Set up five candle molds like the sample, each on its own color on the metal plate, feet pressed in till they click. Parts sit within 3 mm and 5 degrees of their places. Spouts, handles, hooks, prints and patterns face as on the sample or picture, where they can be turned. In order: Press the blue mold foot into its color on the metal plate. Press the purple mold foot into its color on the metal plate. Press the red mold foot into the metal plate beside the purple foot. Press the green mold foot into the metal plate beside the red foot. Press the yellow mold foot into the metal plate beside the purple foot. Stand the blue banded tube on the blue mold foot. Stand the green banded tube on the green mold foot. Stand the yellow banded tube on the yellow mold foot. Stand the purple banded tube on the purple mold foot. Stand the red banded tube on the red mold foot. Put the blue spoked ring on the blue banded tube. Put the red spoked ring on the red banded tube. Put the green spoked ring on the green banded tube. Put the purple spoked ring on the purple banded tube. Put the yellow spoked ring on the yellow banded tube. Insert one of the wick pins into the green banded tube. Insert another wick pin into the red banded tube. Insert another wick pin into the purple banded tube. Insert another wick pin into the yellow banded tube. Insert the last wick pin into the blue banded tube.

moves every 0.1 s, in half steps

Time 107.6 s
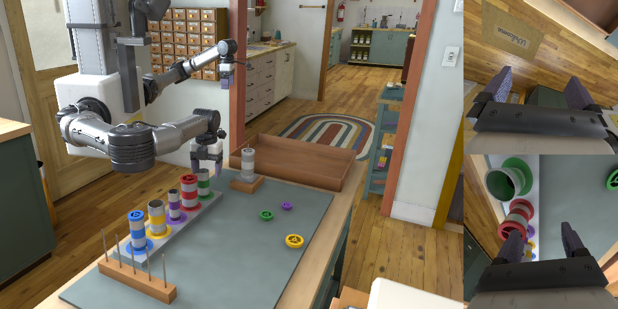C523 R484630514499600500595500469068e445577442 L494595680500600500480500402094e430585716

R607530482500526498500
R606538484500524498500
R604542483500524500500
R602546483498524500500
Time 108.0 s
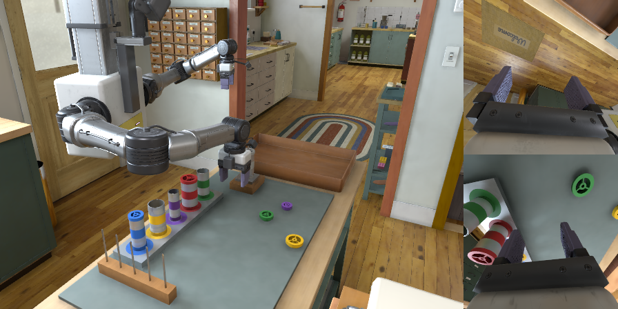C523 R507637510499600501588501453065e453582450 L494595680500600500480500402094e430585716

R600550483498524498500
R596558485500522498500e540526553
R588566486500520498500e538532555 Le500500502
R564566489498514498500
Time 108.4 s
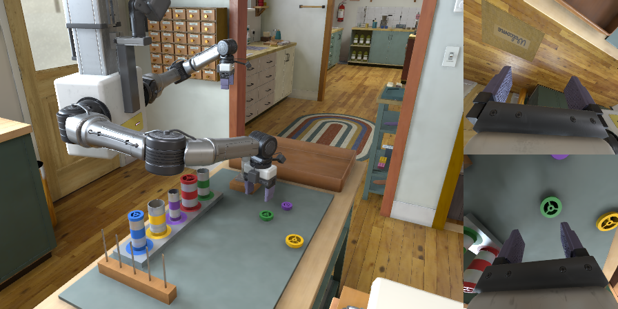C523 R527648507499600501579501439065e461588461 L494595680500600500480500402094e430585716

R535564494498508498500
R514548498
R504530498
R500514500
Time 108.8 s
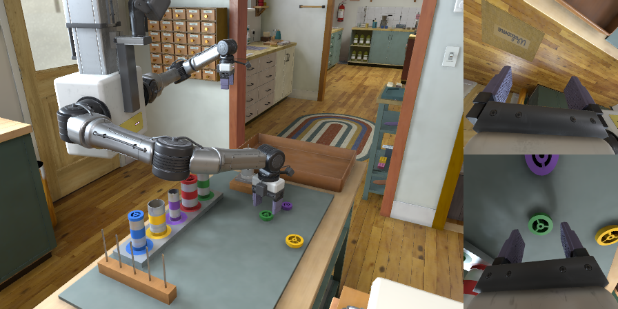C523 R532658506500600500577500436065e463594465 L494595680500600500480500402094e430585716

R500506500
R500502500
hold
hold
